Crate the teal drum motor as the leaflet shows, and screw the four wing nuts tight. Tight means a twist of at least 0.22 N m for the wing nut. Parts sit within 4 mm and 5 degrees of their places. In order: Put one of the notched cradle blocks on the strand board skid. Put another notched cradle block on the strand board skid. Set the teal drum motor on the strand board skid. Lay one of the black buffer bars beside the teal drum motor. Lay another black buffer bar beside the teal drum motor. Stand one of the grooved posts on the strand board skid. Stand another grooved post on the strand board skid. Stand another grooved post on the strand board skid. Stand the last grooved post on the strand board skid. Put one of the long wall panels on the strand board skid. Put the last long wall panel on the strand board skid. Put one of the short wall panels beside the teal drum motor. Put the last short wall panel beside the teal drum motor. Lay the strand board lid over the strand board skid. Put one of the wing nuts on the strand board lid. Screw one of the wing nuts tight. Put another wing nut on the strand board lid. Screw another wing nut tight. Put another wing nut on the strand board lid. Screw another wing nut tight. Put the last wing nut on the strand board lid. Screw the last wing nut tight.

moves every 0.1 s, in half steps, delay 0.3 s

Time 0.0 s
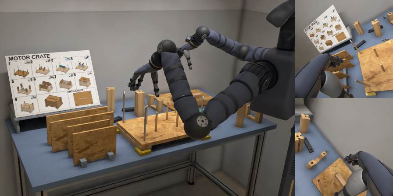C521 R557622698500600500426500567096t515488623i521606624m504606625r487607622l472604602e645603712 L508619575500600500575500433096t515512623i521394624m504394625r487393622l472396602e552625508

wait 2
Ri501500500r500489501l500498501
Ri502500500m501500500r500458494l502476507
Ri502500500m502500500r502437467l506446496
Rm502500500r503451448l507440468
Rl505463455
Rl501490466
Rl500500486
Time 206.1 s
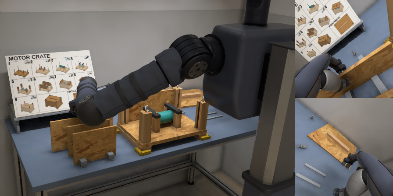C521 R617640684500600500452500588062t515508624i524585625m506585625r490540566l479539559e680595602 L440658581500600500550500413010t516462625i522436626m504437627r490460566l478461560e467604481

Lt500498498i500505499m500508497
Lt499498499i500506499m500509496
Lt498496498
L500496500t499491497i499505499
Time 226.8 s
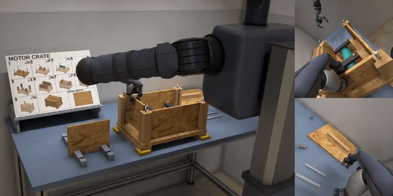C521 R617640685500600500452500588062t515508624i524585625m506585625r490540566l479539559e680595602 L495644599504600502414504449005t514463625i521443626m504443627r490460566l478461560e461584512

hold
hold
Lt499498499i500504498m500504498
Lt500499500i500501500m500501500
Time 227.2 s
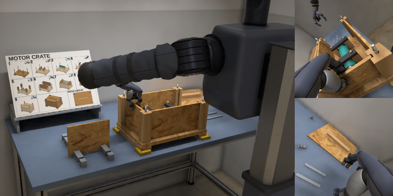C521 R617640684500600500452500588062t515508624i524585625m506585625r490540566l479539559e680595602 L495647599504600503414505449005t514463625i521443626m504443627r490460566l478461560e462585512

Lt500501500i500499500m500499500
Lt500501499i500497500m500497500
Lt500502500i499496500m500496500
Lt500504500i499495500m499495500
Lt501510500i501490500m501490500
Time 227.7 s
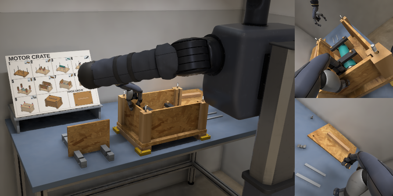C521 R617640684500600500452500588062t515508624i524585625m506585625r490540566l479539559e680595602 L495648599504600503414505449008t513465625i521443626m504442627r490460566l478461560e462585512

Lt501512499i502489500m502489499
Lt501509499i503492500
Lm502497499
Lt501501500
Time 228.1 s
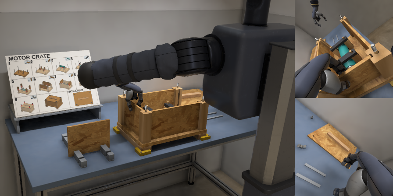C521 R617640684500600500452500588062t515508624i524585625m506585625r490540566l479539559e680595602 L495648599504600503414505449023t514472625i521434626m504434627r490460566l478461560e462585512

hold
hold
hold
hold
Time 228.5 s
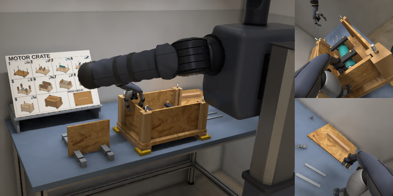C521 R617640685500600500452500588062t515508624i524585625m506585625r490540566l479539559e680595602 L495648599504600503414505449034t515478624i523429626m506429625r490460566l478461560e462585512

hold
L500494500
L500472500
L498448499
L492438493500492500500e486466485
L483444486498484499500
L475470480498476499500
L467496477498470499500
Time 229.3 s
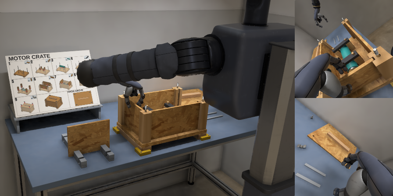C521 R617640685500600500452500588062t515508624i524585625m506585625r490540566l479539559e680595602 L495640599504600503414505448034t515478624i523429626m506429625r490460566l478461560e460580510

L465508477498468499500
L465508477498468499500
L466508475497466501500
L468510475499466502500
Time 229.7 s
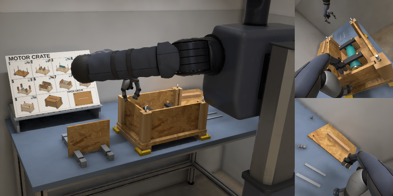C521 R617640684500600500452500588062t515508624i524585625m506585625r490540566l479539559e680595602 L489635595503600502426504433034t515478624i523429626m506429625r490460566l478461560e457577501

L468510475500468500500
L466508475498468499500
L466508475498468499500
L465508477500468500500e498486466
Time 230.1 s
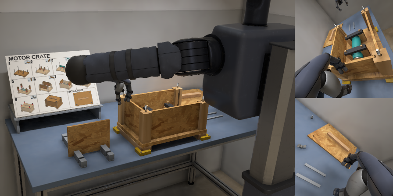C521 R617640685500600500452500588062t515508624i524585625m506585625r490540566l479539559e680595602 L482637589502600502445503416034t515478624i523429626m506429625r490460566l478461560e456576491

L465508477499468502500e498482466
L465506477497466501500
L468508475498466499500
L466508475500468500500
